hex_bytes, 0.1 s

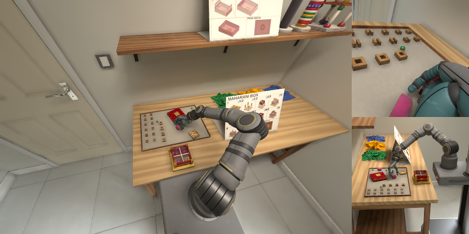R 19 677 513, -30 91 -29, -69 0 72, 35, tips 12 6 104, 12 72 106, 6 36 62. Base. Camera 715, 0 75 67, 100 0 0

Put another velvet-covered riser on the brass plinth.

7F48037FB80892F7F58F9800800800800800800800800800800800800
